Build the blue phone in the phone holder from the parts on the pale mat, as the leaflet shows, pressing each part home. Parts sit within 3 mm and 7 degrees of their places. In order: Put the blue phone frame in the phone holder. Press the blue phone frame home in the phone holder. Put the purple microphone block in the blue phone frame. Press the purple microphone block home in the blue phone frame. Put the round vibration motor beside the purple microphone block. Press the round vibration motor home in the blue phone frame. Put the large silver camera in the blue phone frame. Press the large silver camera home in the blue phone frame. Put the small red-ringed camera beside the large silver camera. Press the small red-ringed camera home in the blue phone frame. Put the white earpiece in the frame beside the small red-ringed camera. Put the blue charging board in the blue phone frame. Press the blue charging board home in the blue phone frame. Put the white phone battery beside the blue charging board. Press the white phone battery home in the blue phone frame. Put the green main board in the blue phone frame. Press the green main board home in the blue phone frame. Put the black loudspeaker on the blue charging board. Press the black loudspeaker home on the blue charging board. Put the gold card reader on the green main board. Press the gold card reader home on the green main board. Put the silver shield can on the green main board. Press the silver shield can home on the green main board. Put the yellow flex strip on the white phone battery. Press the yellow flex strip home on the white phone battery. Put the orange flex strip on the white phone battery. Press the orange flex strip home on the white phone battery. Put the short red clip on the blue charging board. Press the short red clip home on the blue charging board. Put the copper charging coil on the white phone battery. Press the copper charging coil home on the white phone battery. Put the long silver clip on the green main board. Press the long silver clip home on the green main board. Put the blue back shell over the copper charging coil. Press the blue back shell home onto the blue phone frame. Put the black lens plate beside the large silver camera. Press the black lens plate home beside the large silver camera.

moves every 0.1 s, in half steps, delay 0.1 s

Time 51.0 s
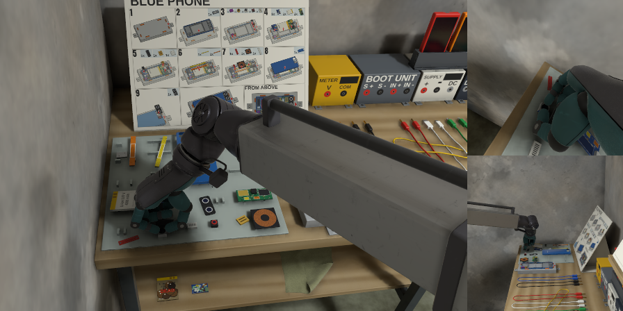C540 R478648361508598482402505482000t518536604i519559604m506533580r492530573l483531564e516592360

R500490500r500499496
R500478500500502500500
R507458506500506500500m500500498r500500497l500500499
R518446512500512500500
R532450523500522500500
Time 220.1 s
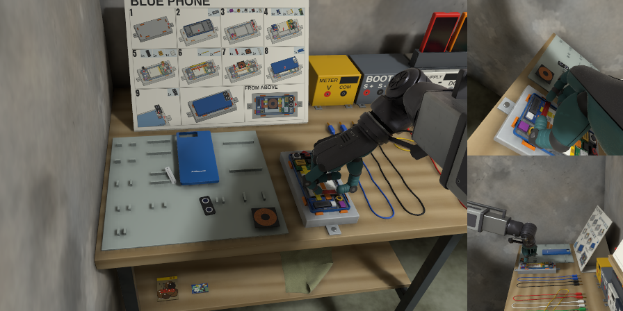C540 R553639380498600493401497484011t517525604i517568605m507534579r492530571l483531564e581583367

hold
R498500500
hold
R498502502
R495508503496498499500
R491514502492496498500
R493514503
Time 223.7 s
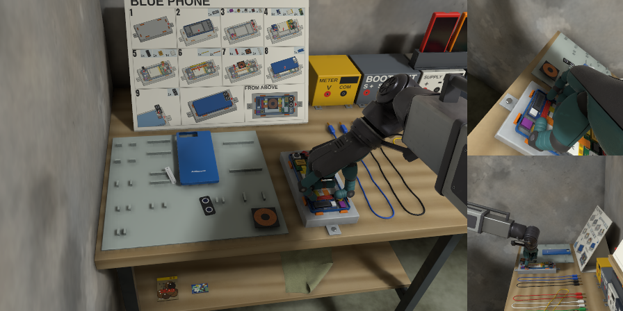C540 R552643380500599489402498482016t517523604i517572606m507536586r491531578l482532570e580586370

hold
R498492500
R500484500502500498500
R507486504506500491500m500501501
R515494507510500484500
R519498508513498480500
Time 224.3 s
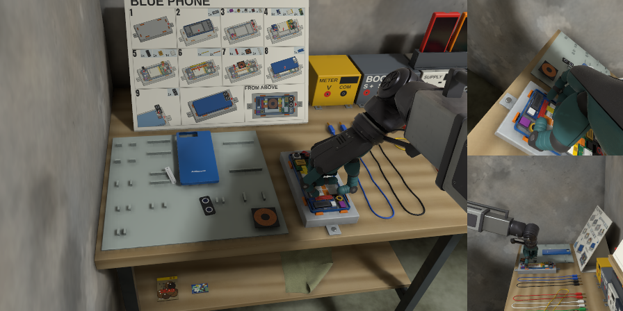C540 R554640381506600493402505482016t517523604i517572606m507536587r491531578l482532570e579583369

R517498508515498481500
R509504504509500486500
R503508503
R500510500
R498512500
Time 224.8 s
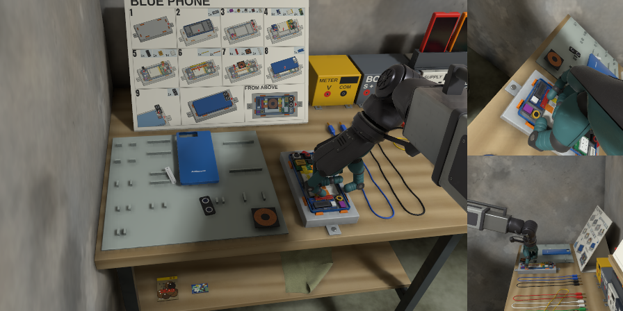C540 R557641382516599500403515482016t517523604i517572605m507536587r491531578l482532570e577581367

R498512500
R500512500
hold
Ri499503503
hold
Ri499503504
hold
Ri499504504
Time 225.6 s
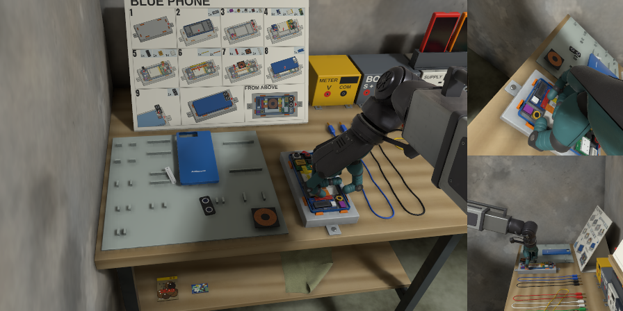C540 R557642382515599499403514482016t517523604i517571604m507537587r491531578l482532570e577582368

Rt500498501i499507504
R502502500t499495502i498512504
R498492500t499495502i498514504
R485480495500500500500i498514503
R468472489499502504500i498511501
R447478482497502505500i500499499
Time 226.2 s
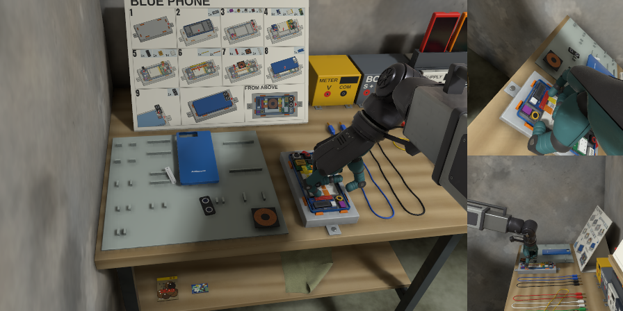C540 R555639382515599499403514482028t516518606i515585608m507537587r491531578l482532570e576579366

R429490476496504509500i501494498
R422496472495504511500i501493498
R418498472495504511500
R418500472495504511500
R424502473495506511500
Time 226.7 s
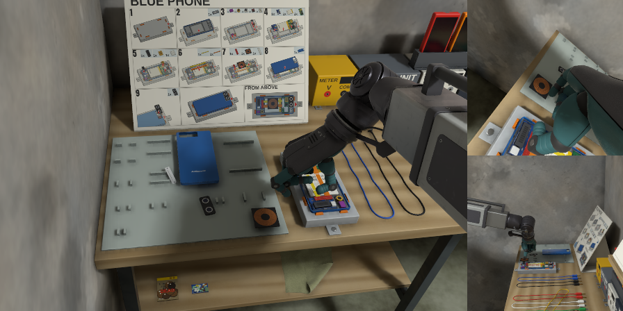C540 R536636375507600495401506485025t516518606i516579605m507537587r491531578l482532570e563579361

R439508480498504510500
R456516486498502508500
R477520493
R492518498
R498510500
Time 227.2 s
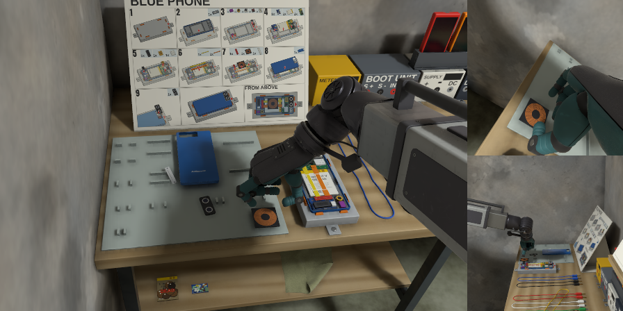C540 R525640371501600493401500487025t516518606i516579605m507537587r491531578l482532570e557584359

hold
hold
hold
R498510502
R498518502
